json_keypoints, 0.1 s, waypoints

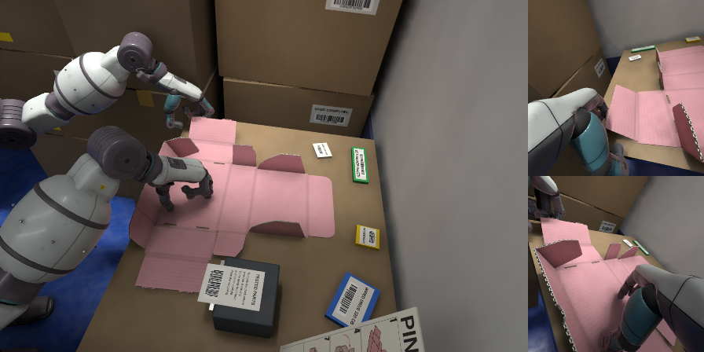R 747 -17 762, 0 0 -100, 97 26 0, 49, tips 21 10 153, 20 106 154, 9 54 91. L 759 267 762, -1 -26 -97, -98 -20 6, 26, tips 24 -26 134, 25 -91 135, 8 -55 91. Base. Camera 807 -545 1415, 16 66 -74, 98 -18 5
{"right": {"points": [747.2, -17.1, 882.4, 713.8, -25.5, 762.3, 780.8, -7.7, 762.4], "thumb": [20.6, 10.2, 152.9], "index": [20.4, 105.8, 154.3], "middle": [8.5, 54.3, 90.8]}, "left": {"points": [760.4, 298.1, 878.0, 736.6, 262.6, 763.5, 782.0, 272.1, 760.5], "thumb": [24.5, -25.9, 133.6], "index": [24.6, -90.8, 135.4], "middle": [8.5, -54.6, 91.2]}, "base": [0.0, 0.0, 0.000]}

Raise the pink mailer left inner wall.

{"right": {"points": [749.4, -17.3, 869.3, 711.7, -27.0, 750.4, 780.5, -8.7, 748.3], "thumb": [21.4, 8.7, 153.0], "index": [21.2, 107.5, 154.6], "middle": [8.6, 54.3, 90.2]}, "left": {"points": [765.8, 250.0, 949.6, 739.4, 229.6, 832.1, 784.6, 222.8, 832.0], "thumb": [24.5, -25.8, 133.6], "index": [24.4, -90.8, 135.4], "middle": [8.5, -54.0, 93.8]}, "base": [-0.2, -0.6, -0.001]}
